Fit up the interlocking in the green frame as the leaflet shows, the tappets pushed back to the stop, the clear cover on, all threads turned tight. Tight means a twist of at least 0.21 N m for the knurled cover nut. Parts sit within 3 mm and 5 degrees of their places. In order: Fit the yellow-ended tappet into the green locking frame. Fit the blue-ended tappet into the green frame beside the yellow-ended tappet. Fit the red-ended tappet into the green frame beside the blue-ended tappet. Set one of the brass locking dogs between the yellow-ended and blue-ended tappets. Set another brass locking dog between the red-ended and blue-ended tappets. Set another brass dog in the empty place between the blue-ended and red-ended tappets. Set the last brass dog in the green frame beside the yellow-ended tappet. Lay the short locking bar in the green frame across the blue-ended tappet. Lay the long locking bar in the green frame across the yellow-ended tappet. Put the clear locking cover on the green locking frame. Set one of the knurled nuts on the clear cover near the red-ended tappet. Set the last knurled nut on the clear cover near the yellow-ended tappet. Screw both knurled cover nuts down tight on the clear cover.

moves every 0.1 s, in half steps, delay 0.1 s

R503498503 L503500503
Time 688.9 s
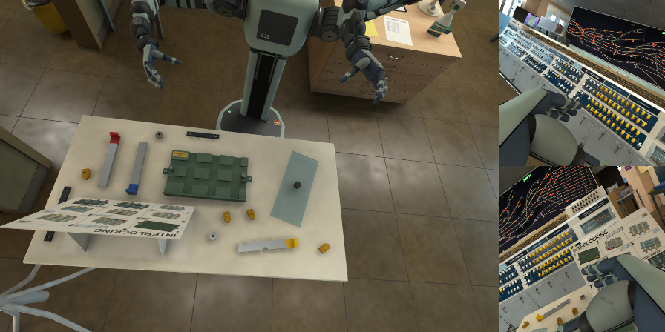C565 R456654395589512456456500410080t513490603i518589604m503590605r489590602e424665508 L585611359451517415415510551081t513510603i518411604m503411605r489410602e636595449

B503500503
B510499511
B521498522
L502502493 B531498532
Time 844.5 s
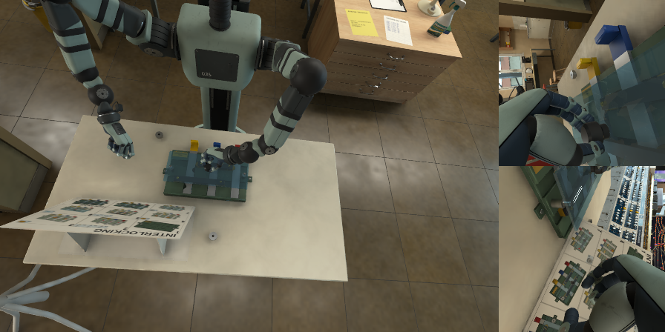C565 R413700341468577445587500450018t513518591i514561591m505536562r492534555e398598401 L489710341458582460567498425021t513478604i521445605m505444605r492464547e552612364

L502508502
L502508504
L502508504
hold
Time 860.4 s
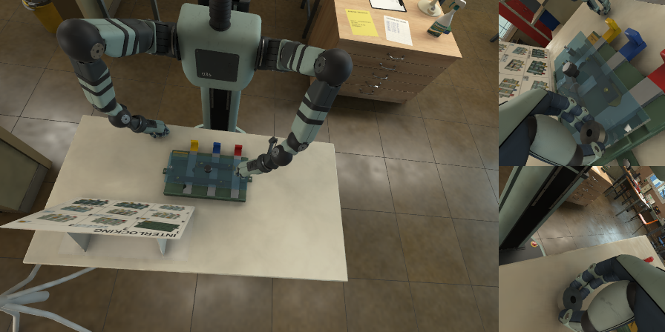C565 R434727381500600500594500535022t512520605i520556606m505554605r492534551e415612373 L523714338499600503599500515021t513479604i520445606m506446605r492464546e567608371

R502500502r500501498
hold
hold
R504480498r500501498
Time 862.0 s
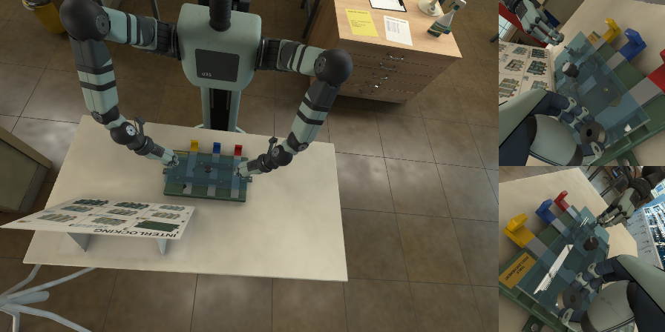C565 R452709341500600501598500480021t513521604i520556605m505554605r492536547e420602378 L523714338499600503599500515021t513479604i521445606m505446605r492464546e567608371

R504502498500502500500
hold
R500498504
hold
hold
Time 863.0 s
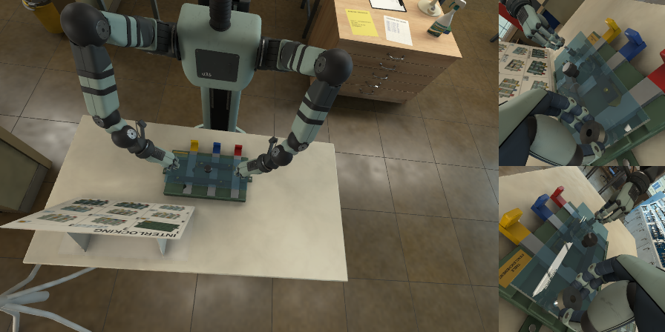C565 R453711340502600502598499479021t513521604i520556606m505554605r492536547e420605376 L523714338499600503599500515021t513479604i521445606m505446605r492464546e567608371

R500508502
R500510502
R500510502
R500506502
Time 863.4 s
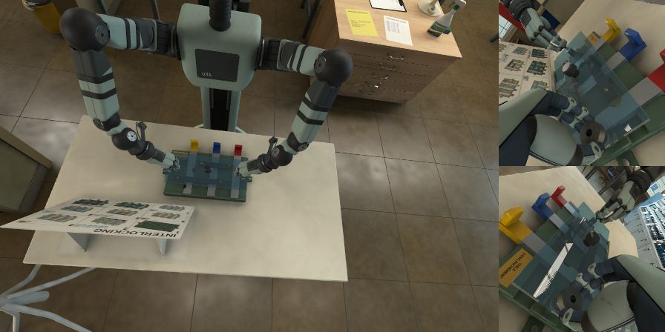C565 R453714340503600502598498479021t512521604i520556606m505554605r492536547e419607375 L523714338499600503599500515021t513479604i521445606m505446605r492464546e567608371

R500498502 L500498502
hold
hold
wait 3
R500498504498506500500 L500498502498506500500t502484496
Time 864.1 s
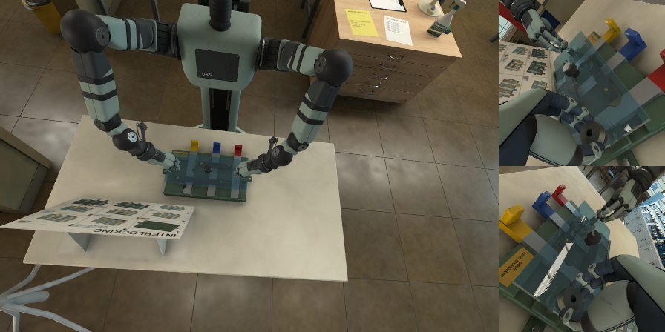C565 R453714340502600503598498479021t512521604i520556606m505554605r492536547e419607375 L523714338499600503599500515021t513479604i521445606m505446605r492464546e567608371

R500500504496544504500t503514497i499490497 L502498504496542500500t501492498i499506498m500502499
R500500506496586506500t503512497m500496499 L502496506494578500500t499500500i500500501m500499500
R500500506498606504500t504511497 L502496506494598500500t499500500i500501500m500501500
R502500504500606502500i498492497m500497499 L502498504498600500500t500499500m500501500
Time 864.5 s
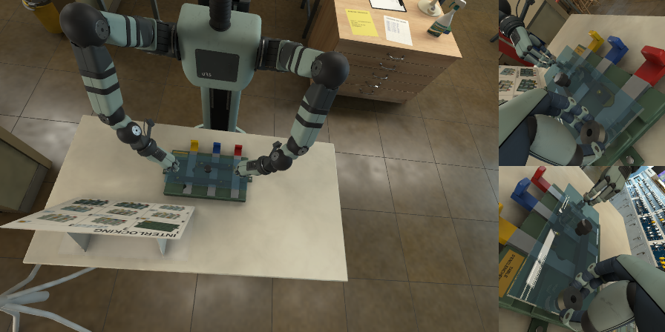C565 R453714340500600500587500450021t512521604i521556606m505554605r492536547e420604377 L523714338500600501599500486023t513479604i521443606m505445606r492464546e564610369

R502500504500596500500t504510498i498492498e566480504 L502500502500590498500t500499500i500502499
R502500504500584500500t504512497e558488501 L502498502500578498500
R504500504500578500500t505518495i498489497m500494498e564494498 L502498504500570500500i500503499m500502499
R504500504500576500500t505519494i498488496m500493497e594498500 L502500504500568500500t501499500m500503499
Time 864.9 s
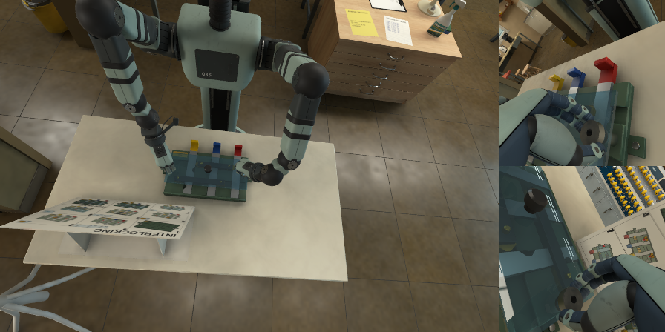C565 R452714341500600500534500406022t512520604i520556605m505554605r492536547e431599380 L523714338500600500570500428024t513480604i521442606m504444606r492464546e552614363

R506500504500574500500t505520495i498487496m500492498e610504501 L504500502500568500500i499504499
R506502504500578500500t503513497i499491498m500495499e590514496 L504498502498570500500t501501499i499501499m500500499
R506502504500590500500t501504499i500497499m500498499e564526486 L504498502498580500500t501505499i499496499m501495499r500500501
R506500504500594500500t500499500i500501500m500501500e544530481 L502498500500584498500t500507499i499494499m501492498r500501504
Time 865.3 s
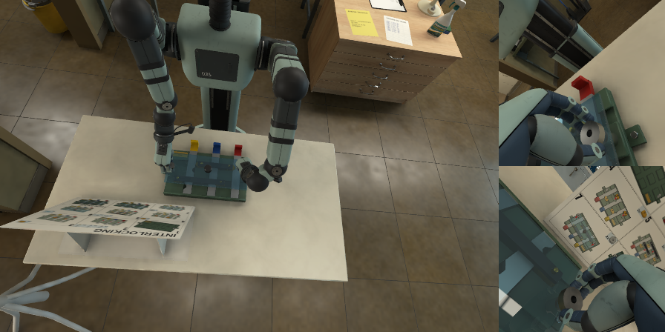C565 R452714341500600500473500404021t511521604i520555606m505554605r492536547e451600379 L523714338499600500519500402025t513480604i521442606m504444606r492464546e535618362

R506500504500564500500t501499500 L500500500500556498500t500506500i499494499m501492499r500503505
R506500502500520500500t502499500i499501500m500501500 L500500502500516500500t499501501i500497500m501495500r500502506
R504500502500466500500t502499500i500501500 L502500504500464502500m500499501r500501505
R502500502502426500500t501497500i500504500m500503499 L502498504500426500500m500501501
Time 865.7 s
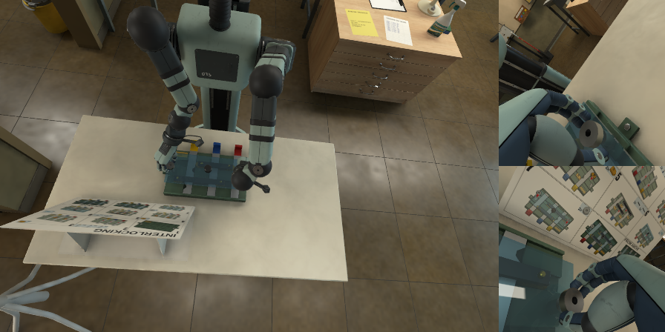C565 R452714341500600499441499419025t511519604i520557606m505556605r492536547e455602378 L523714338500600500487500401038t513486604i520437605m505436605r492466551e527619363

R502500502500414500500t501496500i500506500m500506499r500499503e404490496 L502500502500414500500m500502500r500500502
R500500502498418500500t500497500m500507500r500499504 L500500502500418500500t500499500i500501500
R498498502498424502500i500503500m500505500r500499504e384502505 L498498502500424500500m500501500
R496498502500424500500m500501500r500499505e400504511 L498496502500426500500
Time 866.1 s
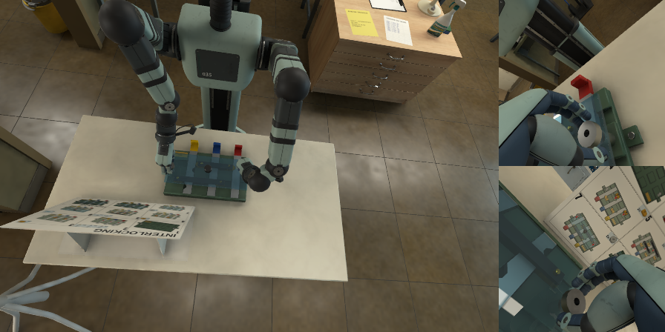C565 R453714341500600500499500400034t512516604i520563606m505563605r492535550e431600378 L524714338500600500548500412035t513485605i520437605m505437605r492466555e547616362

R498496500500422500500m500499500r500499504 L498498504500424502500
R498496500498418500500t500501500r500499504 L500498502500420502500
R498498502500410500500r500500502 L500500502500412500500
R498498502500396500500 L500498502500400500500
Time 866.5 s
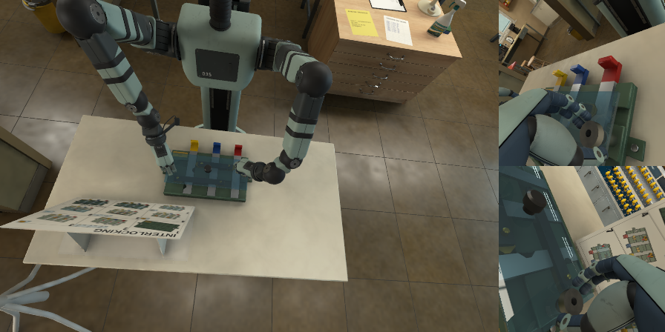C565 R453714341500600500553500415035t512516604i520563606m505563605r492534555e411604381 L523714338500600500588500452034t513484605i520438605m505437605r492466555e560612366

R500498502500386500500 L500498502500388500500
R500500502498382500500 L500498502500384500500
R500500502500382500500 L502498502500384500500
R500500504500382502500 L502498500500382500500
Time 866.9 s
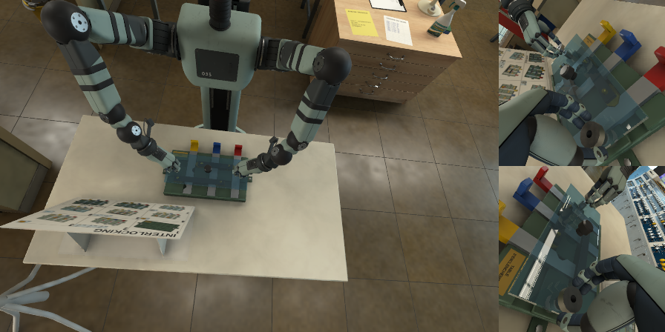C565 R453714341500600499598500481034t512516604i520563606m505563605r492534555e410609377 L523714338500600501595499531034t513484605i520438605m505437605r492466555e567605373

R500498504500390502500 L500498500498390500500e466476509
R500498504500406500500 L498498500498406500500e448480501
R500498504502418500500 L498498500498420500500
R500500504502424500500 L498498502500424500500
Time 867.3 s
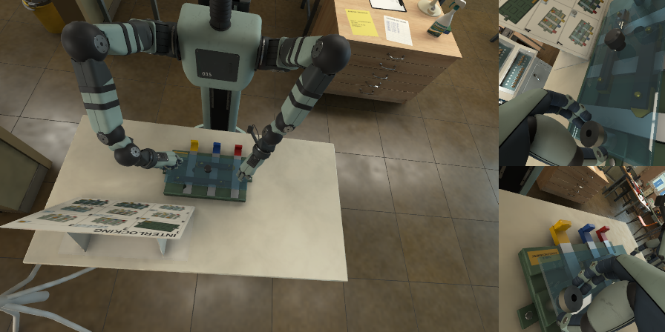C565 R453714341500600499585500553034t512516604i520563606m505563605r492534555e422614369 L523714338500600500549500587034t513484605i520438605m505437605r492466555e557600375

R500500504500426500500 L498498502500426500500
R500500504500428500500 L498498502500426500500e390500503
R500500504500426502500t500502500i500497499m500499500 L500500502500422500500t500498500i500501500m500502500e428516494
R504500502500412502500t500504500i500494499m500496500 L502500500500410502500t500495500i500504500m500505500e438526488
